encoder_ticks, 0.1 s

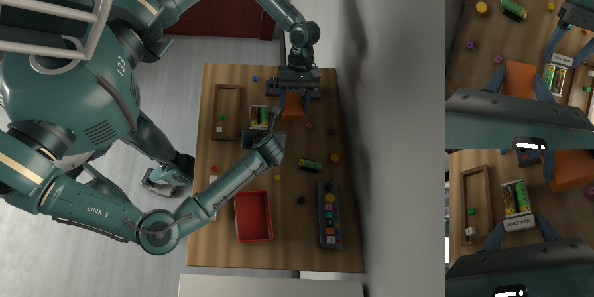R joints 71 -6 -78 65 98 -67 128, 413 214 21, -27 58 -76, 91 42 0, 67. L joints 97 75 -103 102 111 -60 137, 471 317 57, 23 -45 -86, -89 -46 0, 57. Torso joints 307. Base. Camera 513 -245 841, -19 40 -90, 89 46 2
2860,1985,1155,2792,3166,1284,3506,67,3155,2904,874,3203,3312,1361,3603,57,307,0,0,2048

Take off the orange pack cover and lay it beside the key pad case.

2857,1953,1150,2771,3156,1294,3514,67,3124,2897,858,3195,3304,1404,3590,47,309,0,0,2048
